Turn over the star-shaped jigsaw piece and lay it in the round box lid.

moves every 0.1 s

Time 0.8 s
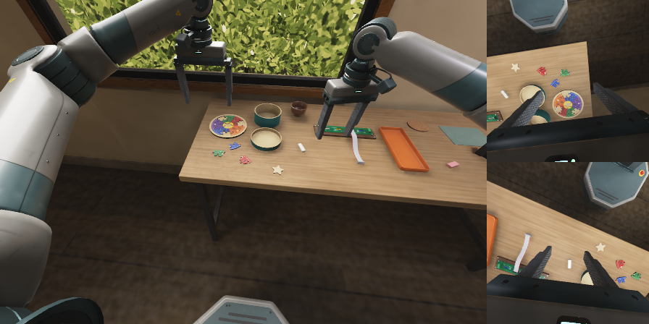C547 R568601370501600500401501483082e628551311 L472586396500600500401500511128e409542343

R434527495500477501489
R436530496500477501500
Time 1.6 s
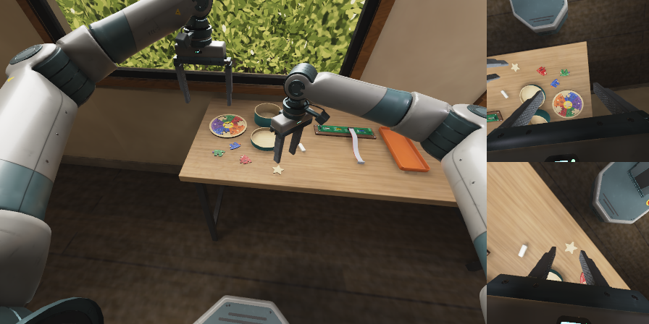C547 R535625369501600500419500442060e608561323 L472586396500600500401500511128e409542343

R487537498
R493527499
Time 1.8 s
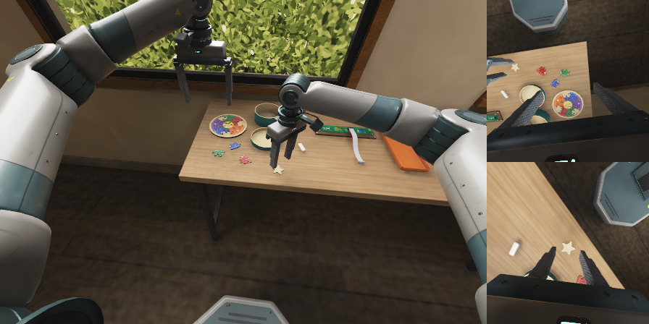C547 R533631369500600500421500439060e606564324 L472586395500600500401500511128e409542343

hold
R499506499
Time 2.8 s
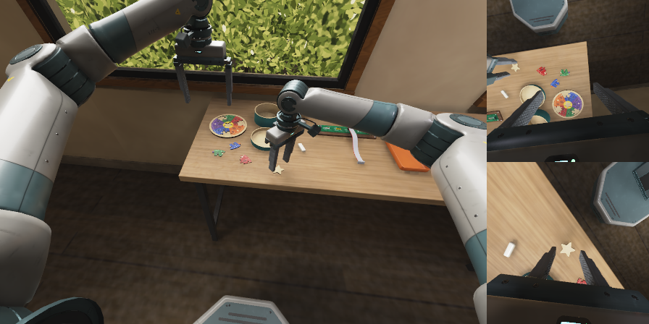C547 R533634368500600500421500438060e605566324 L472586396500600500401500511128e409542343

hold
hold
R500500499
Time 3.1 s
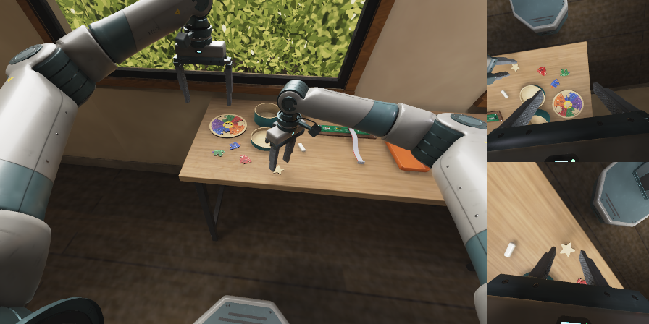C547 R533633368500600500421500438060e606566324 L472586396500600500401500511128e409542343

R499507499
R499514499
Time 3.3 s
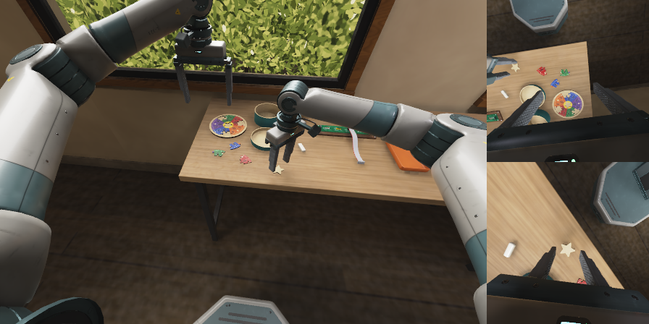C547 R533634368500600500421500438060e606566324 L472586396500600500401500511128e409542343

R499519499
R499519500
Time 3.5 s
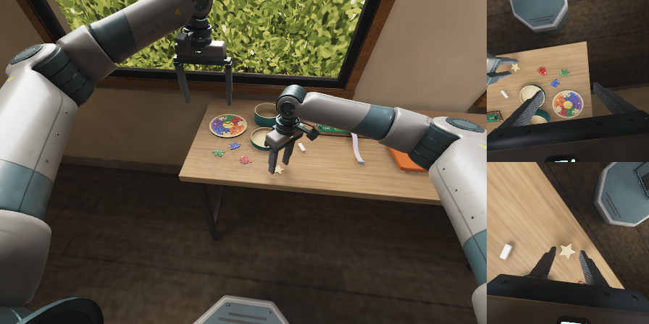C547 R533638368500600500421500438060e605568324 L472586396500600500401500511128e409542343

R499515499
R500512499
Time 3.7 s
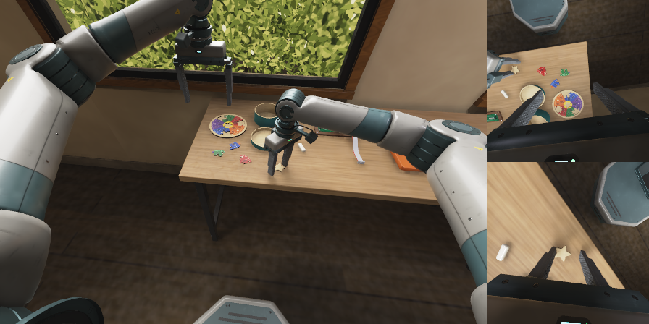C547 R532640368500600500421500438060e605570323 L472586396500600500401500511128e409542343

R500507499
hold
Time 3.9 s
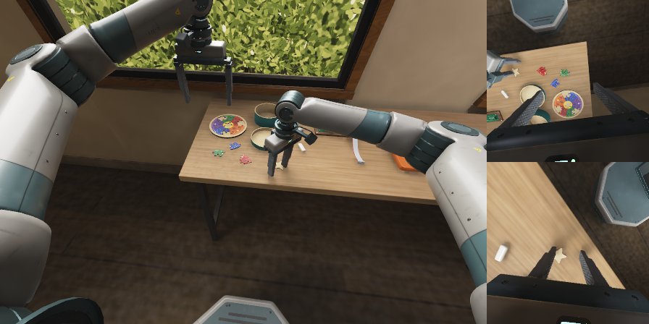C547 R532641369500600500421500438060e605570324 L472586396500600500401500511128e409542343

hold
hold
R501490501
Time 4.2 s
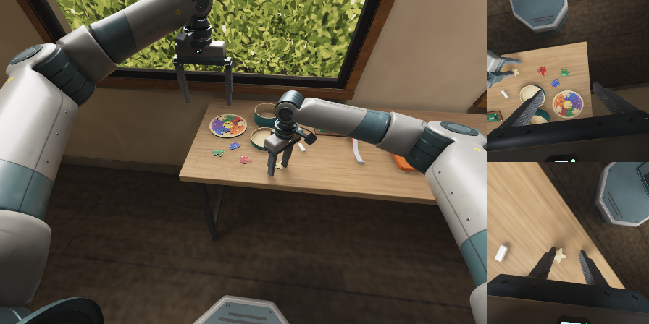C547 R532641369500600500421500438060e605570324 L472586396500600500401500511128e409542343

R502477503
R504468508500502501500
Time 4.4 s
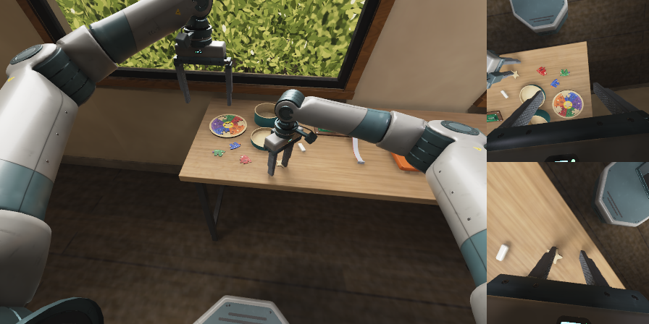C547 R533639369500600500421500438060e605569324 L472586396500600500401500511128e409542343

R506469511500503500500
R507483513500503500500
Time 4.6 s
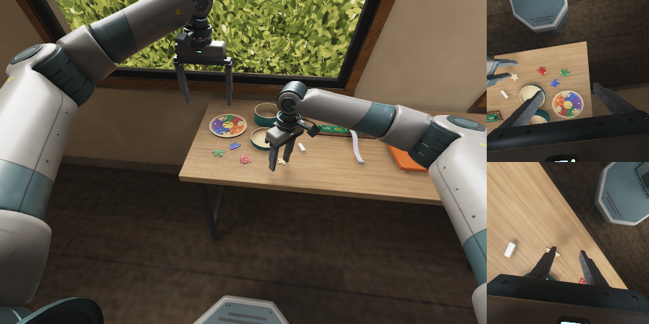C547 R533634371500600500420500439060e605567324 L472586396500600500401500511128e409542343

R506498512
R504505508500501500500
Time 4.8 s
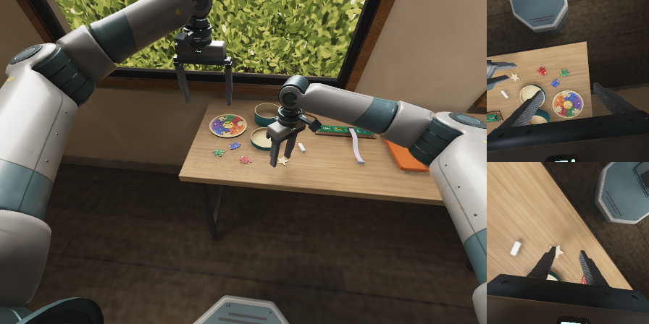C547 R534632373500600500420500440060e605566324 L472586396500600500401500511128e409542343

hold
hold
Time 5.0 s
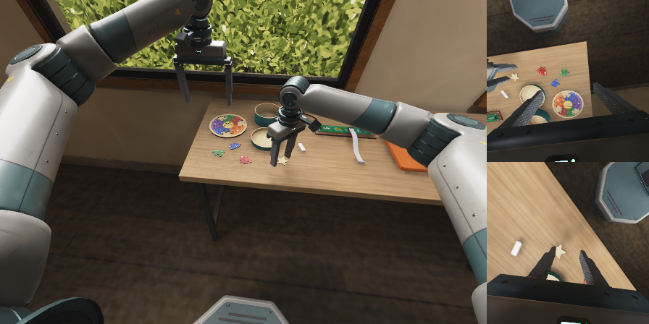C547 R535634374500600500419500441060e604566324 L472586396500600500401500511128e409542343

R501500499
hold
hold
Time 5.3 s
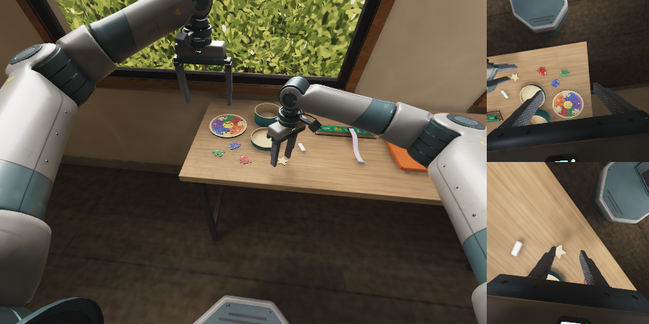C547 R535634374500600500419500441060e604566324 L472586395500600500401500511128e409542343

R506502509
R511505517500501500500
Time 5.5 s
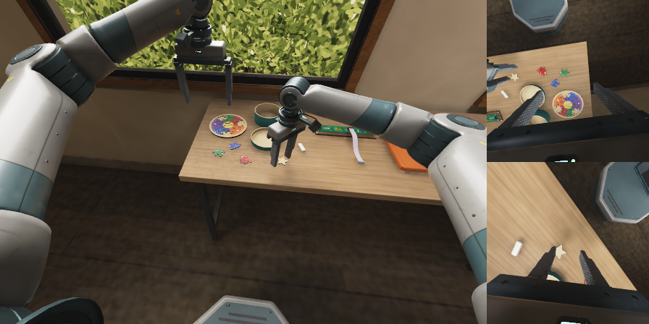C547 R535634374500600500419500441060e604566324 L472586396500600500401500511128e409542343

R511513519e494503502
R508519514
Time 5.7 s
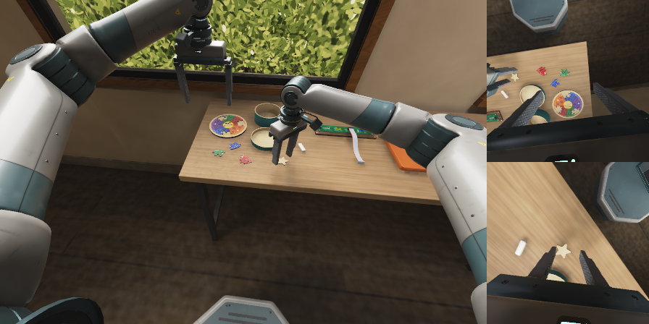C547 R537635378500600500419500441060e604567324 L472586396500600500401500511128e409542343

R504520507
R502517502
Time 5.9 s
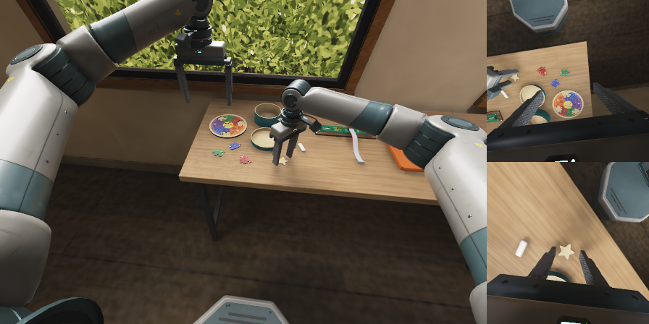C547 R538639380500600499419499442060e603568324 L472586395500600500401500511128e409542343

R501510500
hold
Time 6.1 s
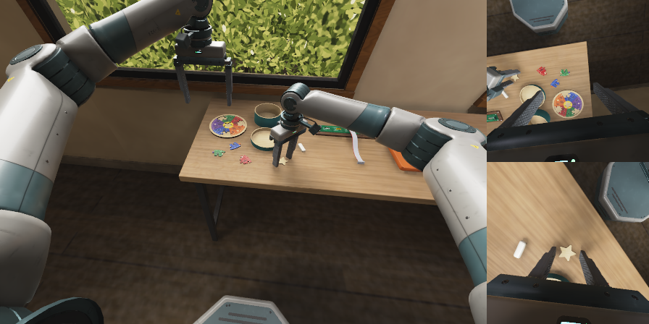C547 R538642380500600500419500442060e603569324 L472586395500600500401500511128e409542343

hold
R500500499
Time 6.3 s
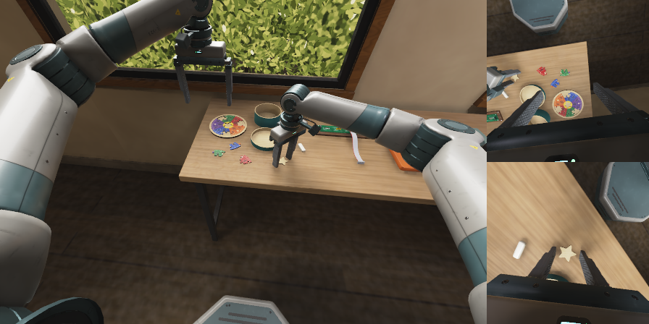C547 R538642380500600500419500442060e603570324 L472586396500600500401500511128e409542343

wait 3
R500501499
R500502499
hold
hold
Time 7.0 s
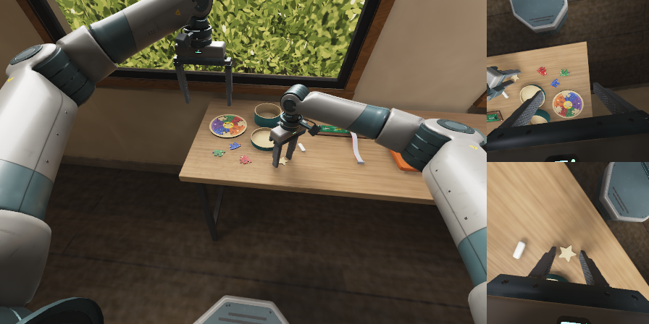C547 R538642380500600500419500442060e603570325 L472586396500600500401500511128e409542343

R500500499
R500499499500500500460
R500499499500500500460
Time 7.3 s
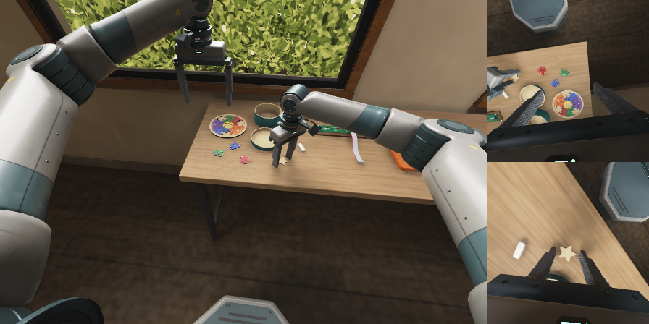C547 R538642380500600500419500442051e603570325 L472586396500600500401500511128e409542343

R500499499500500500460
R500499499500500500490
R500499499500500500490
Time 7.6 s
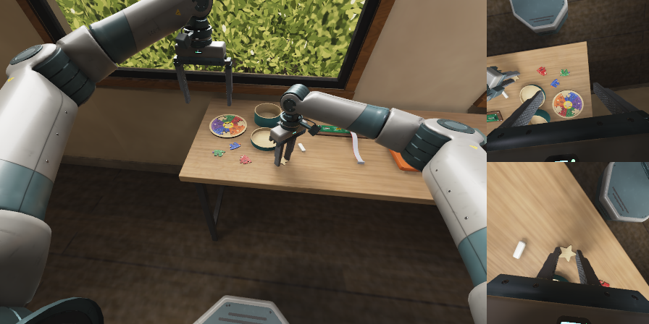C547 R538642380500600500419500442041e603569324 L472586396500600500401500511128e409542343

R500499499500500500490
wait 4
R499493499501500504500 L507504496497497494494
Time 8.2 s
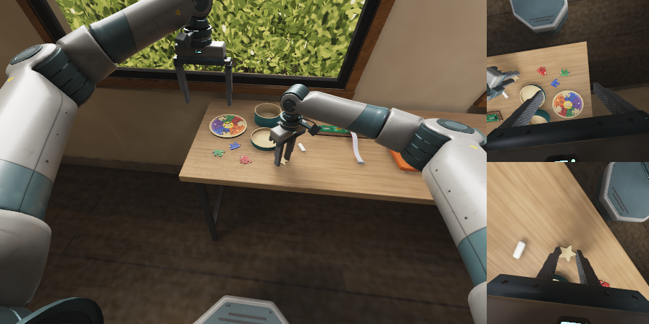C547 R538642380500600500419500442041e603570324 L472586395500600500401500511128e409542343

R498486499501500508500 L515508494493494488488e497508499
R497482499502500514500 L521512492490492483500e494514498
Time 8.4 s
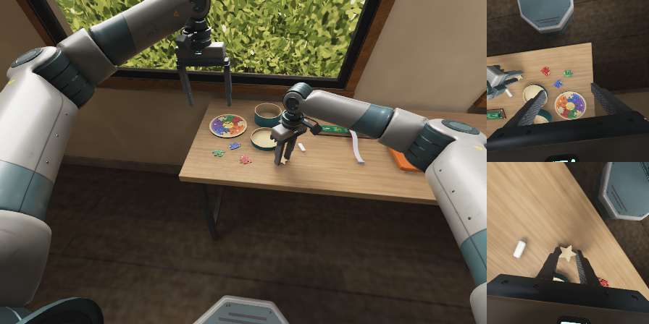C547 R538640380496600501419497442041e604569324 L474588395507600496401507508116e408543343

R495480500502500518500 L525512491489491480493
R495481500502500521500 L526512491488490480500
